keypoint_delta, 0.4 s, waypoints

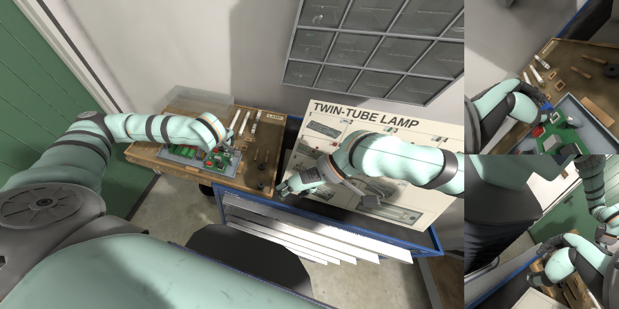R 160 413 161, 0 100 0, -100 0 -3, 37, tips 13 15 104, 20 64 106, 5 64 105. L -19 437 347, 1 100 1, -32 1 -95, 8, tips 13 -30 104, 20 -50 105, 6 -50 105. Base. Head 18 52. Camera 1473, -1 81 59, 100 1 0

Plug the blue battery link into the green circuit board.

R500500500496500500505500501t500500500i500500500m500501500 L494506495501500506496501491t502484494i498509497m499508496 B500500500 E500500
